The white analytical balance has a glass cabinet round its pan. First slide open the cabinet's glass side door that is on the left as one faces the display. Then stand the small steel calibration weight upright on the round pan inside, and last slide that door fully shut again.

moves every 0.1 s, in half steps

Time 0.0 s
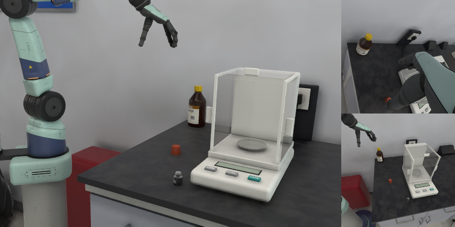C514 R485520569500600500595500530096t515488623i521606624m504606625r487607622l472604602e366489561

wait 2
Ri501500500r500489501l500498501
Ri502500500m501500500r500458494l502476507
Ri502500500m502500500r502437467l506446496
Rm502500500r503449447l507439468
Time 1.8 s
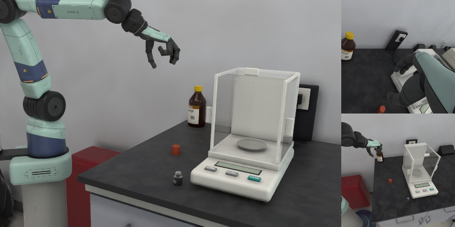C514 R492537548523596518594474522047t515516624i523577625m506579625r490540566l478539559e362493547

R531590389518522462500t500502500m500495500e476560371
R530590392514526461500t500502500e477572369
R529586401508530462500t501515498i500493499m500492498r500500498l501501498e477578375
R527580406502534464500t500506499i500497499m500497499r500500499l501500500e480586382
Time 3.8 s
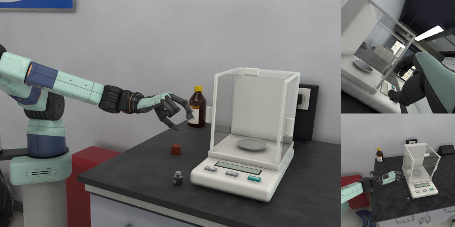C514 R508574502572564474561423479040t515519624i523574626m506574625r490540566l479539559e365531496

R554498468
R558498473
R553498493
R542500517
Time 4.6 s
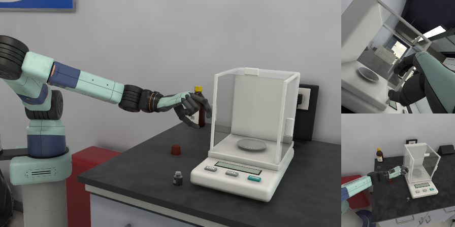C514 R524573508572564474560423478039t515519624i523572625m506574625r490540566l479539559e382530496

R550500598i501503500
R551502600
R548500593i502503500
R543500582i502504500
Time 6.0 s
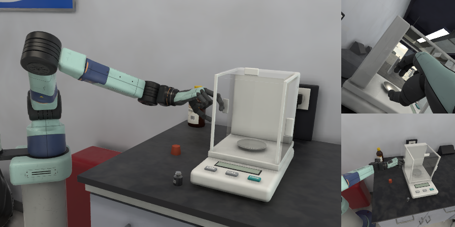C514 R536573531572564474561423479041t515519624i524576625m506574625r490540566l479539559e404527503

R444504502479484513500
R435510491474480515500i500499500e420468506
R440514471468476518500i499497499
R451518456467474519500
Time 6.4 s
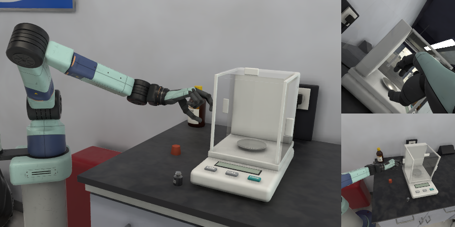C514 R528574531570566473567426493041t515519624i524577626m506574625r490540566l479539559e393521504

R460524441466474521500
R460528432466474521500
R460530426466474521500
R461530423466472521500
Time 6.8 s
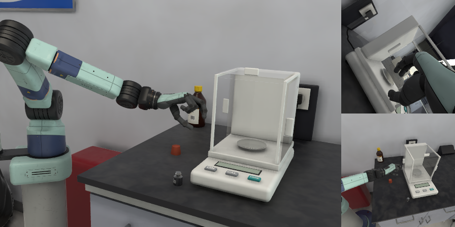C514 R519579520566568469575437520040t515519624i524574625m506574625r490540566l479539559e381520503

R461530423465472519500
R461530423465472519500
R459530424467474519500
R459530424466474521500
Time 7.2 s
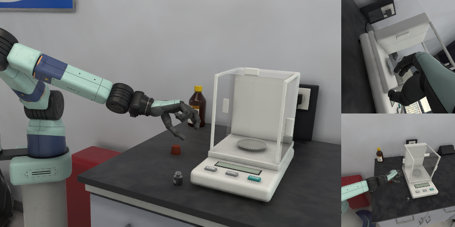C514 R513584507564569465576452544040t515519624i524574625m506574625r490540566l479539559e371525500

R459530424466474521500
R461530423466474521500
R461532423466474521500
R462532425466474521500
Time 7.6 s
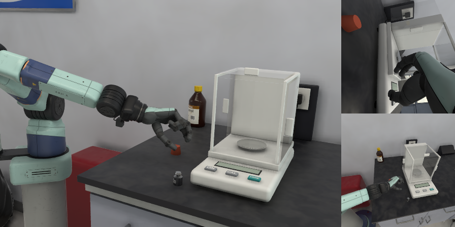C514 R507588496561569461573469560040t515519624i524574625m506574625r490540566l479539559e364531496

R460530426465474519500
R461528428467474519500e481528486
R466526434472478516500e487522490
R474520448478482514500e493514494
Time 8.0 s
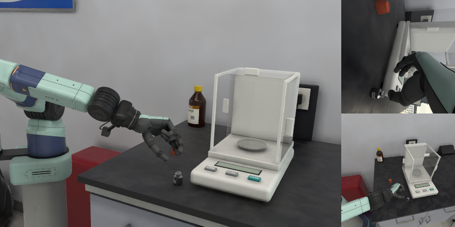C514 R500593484560568456566490575040t515519624i524574625m506574625r490540566l479539559e361536494

R484514468486490508500e498508494
Re499504498
hold
hold
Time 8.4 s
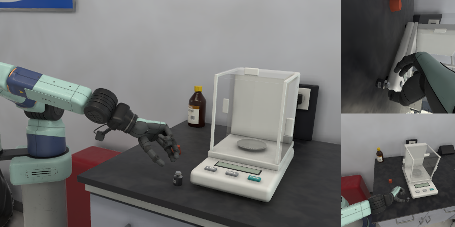C514 R497595478559567455561500579040t515519624i524574625m506574625r490540566l479539559e360538493

hold
R507512495
R513524490
R522536484
R525540483
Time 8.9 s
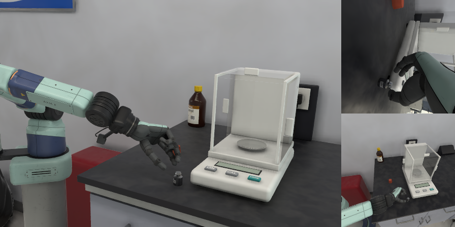C514 R499598477559567455561500579040t515519624i524574625m506574625r490540566l479539559e362540492

R523538482
R522534484
R518530486
R518524486498500501500
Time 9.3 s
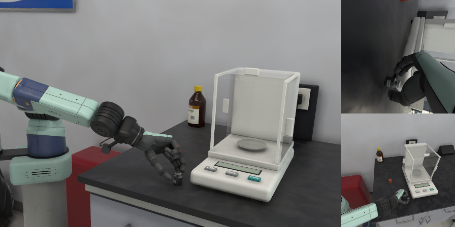C514 R503604474559567455561500579040t515519624i524574625m506574625r490540566l479539559e366544489

R511516491
hold
hold
hold
Rt500506500i500495500m500495500
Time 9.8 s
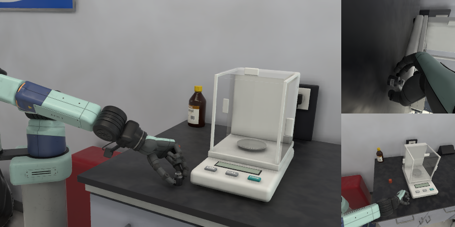C514 R504606473559567454561500579040t515519624i524574625m506574625r490540566l479539559e368546488

Rt500512500i500489500m500489500
Ri500489500m500489500
Rt500510500i500490500
Rt500502499i500501500m500500499r500500499
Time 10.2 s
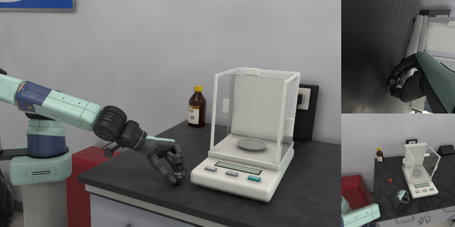C514 R504606473559567454561500579021t515528625i524564625m506564626r490540566l479539559e368546488

Rt501507497i499500499m500498498r500500497l500501498
Rt501512495i499498498m500495497l500500497
Rt501511497i499495499r500500497l501500497
R502496499t500510498i499494499m500493498r500500497l501501498
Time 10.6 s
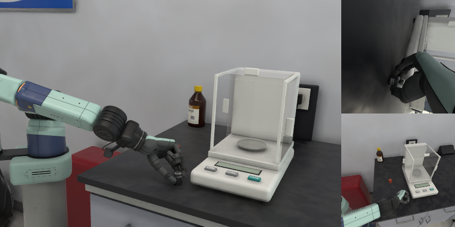C514 R504606473559567454561500579019t516531623i523565625m506565625r490540563l479539557e368546488

R502480499r500500497l501501498
R501460502t500511497i499494498m500493498r500500497l500500498
R503440507t500512497m500493498r500500497l500500498
R508428518
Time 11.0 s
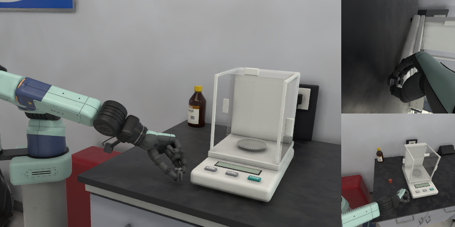C514 R504601473559567454561500579019t515530624i523564625m506564625r490540560l479540554e368543489

R518430538500504500500i500494499r500501497l500501498
R529436557500510500500
R542448582500514500500
R549458599500516500500t500513496r500501499l500501499
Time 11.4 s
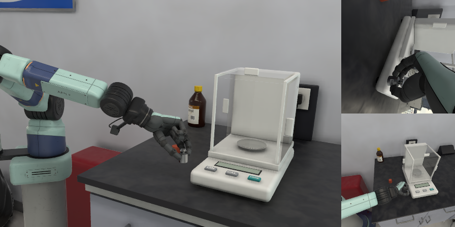C514 R508591481557567452564500576019t515530624i524563625m507564625r490541557l479541552e371531495

R554466612500516500500
R556466615500516500500
R557466615500516500500m499492497r499501499
R555468609500516500500
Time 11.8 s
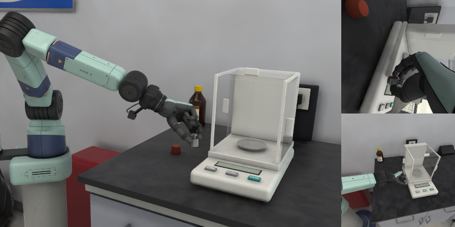C514 R517585499552567447571500570019t515530624i524563625m506564625r490542557l478542551e384512511

R547472595500514500500
R536476574500512500500
R521484545
hold
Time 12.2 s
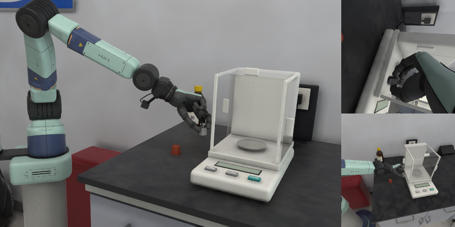C514 R524581512548567444576500565019t515530624i524563625m506564625r490542556l478542551e395501529

hold
hold
hold
R523500488
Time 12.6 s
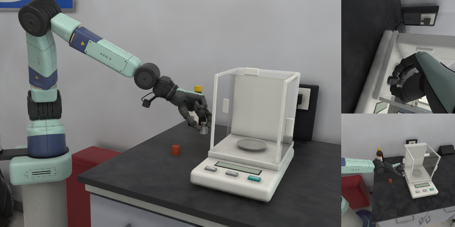C514 R524581513548567443576500565019t515530624i524563625m506564625r490542556l478542551e395500530

R548500475
R580502459
R600504453
R608506458
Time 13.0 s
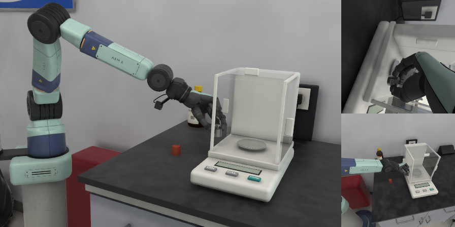C514 R535581508548567443576500565019t515530624i524563625m506564625r490542556l478542551e404505525

R609506471e593550484
R605508486
R601508496
R584510503
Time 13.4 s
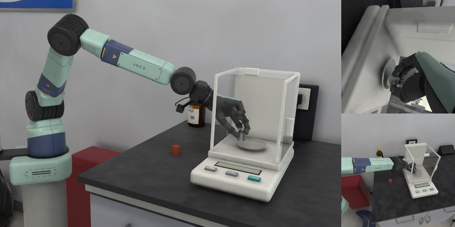C514 R555582504548567444576501565019t515530624i524563625m506564625r490542556l478542551e419514523

R565512505e556538498
R540516502e534530494
R522518501e518522490
R507514501e508512492
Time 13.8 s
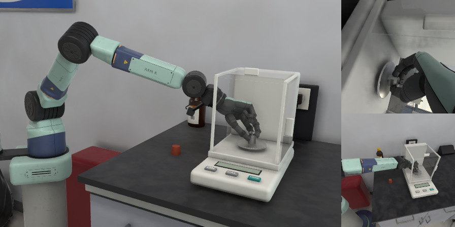C514 R562585505548567443576501565019t515530624i524563625m506564625r490542556l478542551e426519523

R503508501
hold
hold
Rt502513496r500501500
hold
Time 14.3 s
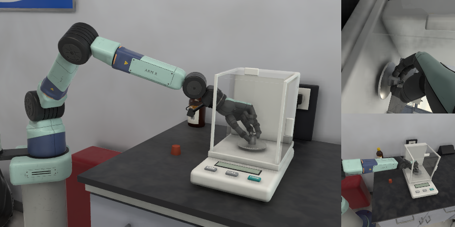C514 R562585505548567443576500565019t514530624i524563625m506564625r490543556l478542551e427520522

Rt501507498i499498499m500496498
Rt499500500i500501500m500500501r500499500
Rt500498500i500502500m500502500
Rt500496500i500504500m500504500
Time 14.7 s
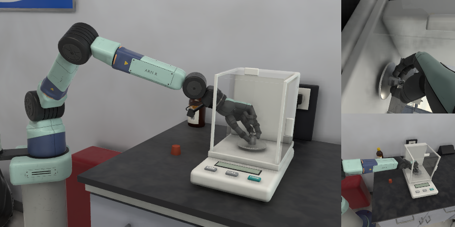C514 R562586505548567443576500565022t514528624i524564625m506565626r490542556l478542551e427520522

Rt501491500i500510500m500510499r500499502l500499501
Ri500511500r500499504l500498504
Ri500510500m500506500l500499503
Ri500507500r500499506l501499505
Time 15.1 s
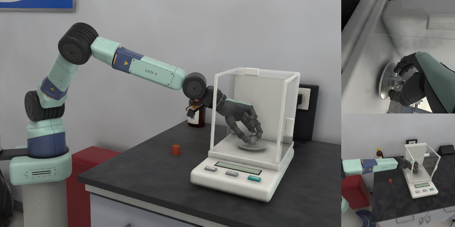C514 R562586505548567443576500565040t515520624i523575625m506574625r490541560l478540554e427520522

R496492502l501499504
R492478506i500499500r500500504l501499504e487490499
R480464509i500496500r500500502e474480500
R466460508r500500502e461474499
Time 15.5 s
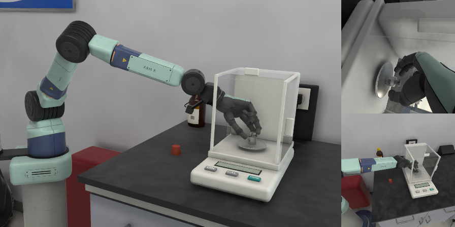C514 R560583506548567443576500565042t515519624i523576625m506575625r490540565l479539559e425519522

R444468500l500500501
R421478488
R400486490
R389486504
